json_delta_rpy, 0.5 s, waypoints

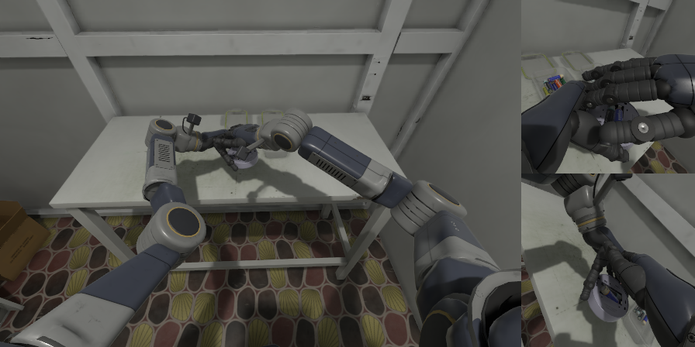R 615 -46 146, 21 15 -97, 84 49 25, 12, tips 62 100 76, 23 126 113, 4 127 122, -17 138 105, -42 111 95. L 653 -47 115, -36 -67 -65, -88 48 -2, 90, tips 16 6 125, 20 -100 125, 4 -98 125, -12 -91 121, -27 -92 108. Camera 114 -15 598, 68 -12 -72, -17 -98 0

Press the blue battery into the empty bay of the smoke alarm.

{"right": {"position": {"x": 4.6, "y": 4.0, "z": 7.5}, "rotation": {"roll": 0.6, "pitch": -1.0, "yaw": 0.4}, "grip": 0.00, "thumb": {"thumb_x": -32.8, "thumb_y": -47.1, "thumb_z": 8.6}, "index": {"index_x": -5.5, "index_y": -74.7, "index_z": 12.9}, "middle": {"middle_x": 2.3, "middle_y": -83.7, "middle_z": -42.0}, "ring": {"ring_x": 6.7, "ring_y": -97.6, "ring_z": -27.0}, "little": {"little_x": 18.0, "little_y": -70.1, "little_z": -19.5}}, "left": {"position": {"x": -9.4, "y": -9.7, "z": -8.3}, "rotation": {"roll": 0.7, "pitch": -0.4, "yaw": -1.1}, "grip": 0.77, "thumb": {"thumb_x": 0.9, "thumb_y": -42.0, "thumb_z": 0.0}, "index": {"index_x": 0.1, "index_y": 27.0, "index_z": 1.0}, "middle": {"middle_x": 0.1, "middle_y": 14.0, "middle_z": -1.0}, "ring": {"ring_x": 0.0, "ring_y": 0.2, "ring_z": 0.0}, "little": {"little_x": 0.1, "little_y": -0.1, "little_z": 0.0}}}
